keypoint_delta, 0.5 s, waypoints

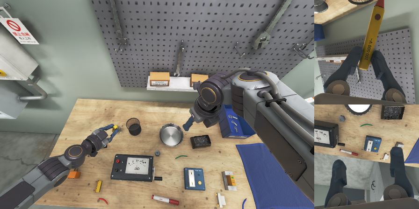R 138 398 187, 0 100 0, 92 0 39, 72. L -202 550 224, 45 48 75, -68 -36 64, 14. Base. Camera 797, 0 84 55, 100 0 0

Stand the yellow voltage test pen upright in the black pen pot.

R500500500500500500500500500 L574514569464486516456461547 B500500500
